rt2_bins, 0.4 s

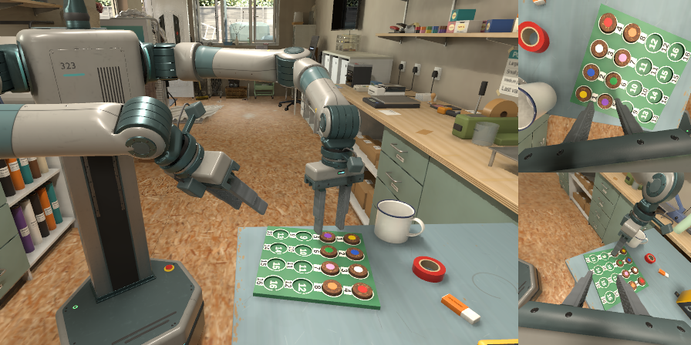R 698 134 163, -2 70 -72, 95 23 20, 56. L 726 353 44, 0 0 -100, -27 -96 0, 50. Camera 1158 -178 473, -74 55 -40, 59 80 0

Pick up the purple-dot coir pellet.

0 145 146 118 153 152 79 143 128 128 128 128 128 128 156
